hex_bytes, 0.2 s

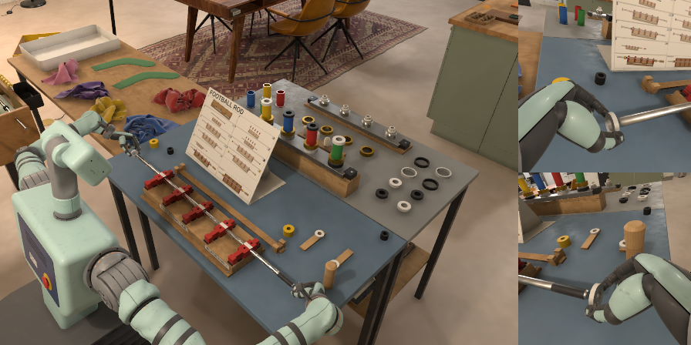R 116 1047 738, -62 61 50, 72 18 68, 16, tips 13 18 105, 13 56 105, 6 37 52. L -505 1046 1393, 46 61 -65, -72 -18 -67, 15, tips 14 -19 104, 13 -56 105, 5 -38 53. Base. Camera 1089, 0 64 77, 100 0 0

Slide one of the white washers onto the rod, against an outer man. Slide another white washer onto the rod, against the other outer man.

801808809800800800FE6800800800800800800800800800800800800800800800FFF800800800800800800800800800800800800
